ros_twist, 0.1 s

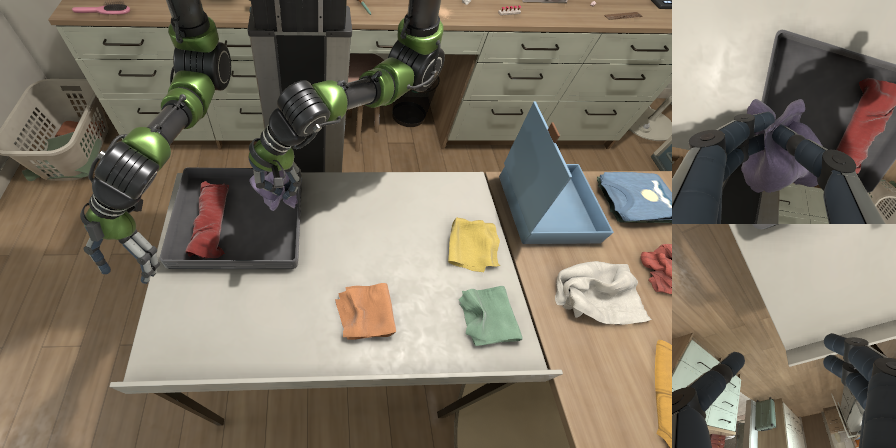R 465 -351 161, 42 0 -91, 20 98 9, 77, tips 0 -48 145, 12 46 146, -12 46 146. L 280 -56 180, 0 1 -100, 14 -99 -1, 0, tips 0 -3 143, 12 -18 147, -12 -21 145. Base. Camera 828 35 868, -55 5 -83, 4 100 3

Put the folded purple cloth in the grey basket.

right_twist: {linear: {x: 0.000, y: 0.000, z: 0.000}, angular: {x: 0.00, y: 0.00, z: 0.00}}
right_gripper: {position: 0.078}
right_thumb: {thumb_x: 0.000, thumb_y: 0.000, thumb_z: 0.000}
right_index: {index_x: 0.000, index_y: 0.000, index_z: 0.000}
right_middle: {middle_x: 0.000, middle_y: 0.000, middle_z: 0.000}
left_twist: {linear: {x: -0.097, y: -0.099, z: -0.081}, angular: {x: 0.01, y: 0.01, z: -0.36}}
left_gripper: {position: 0.000}
left_thumb: {thumb_x: 0.000, thumb_y: 0.000, thumb_z: 0.000}
left_index: {index_x: 0.000, index_y: 0.000, index_z: 0.000}
left_middle: {middle_x: 0.000, middle_y: 0.000, middle_z: 0.000}
cmd_vel: {linear: {x: 0.000, y: 0.000}, angular: {z: 0.00}}
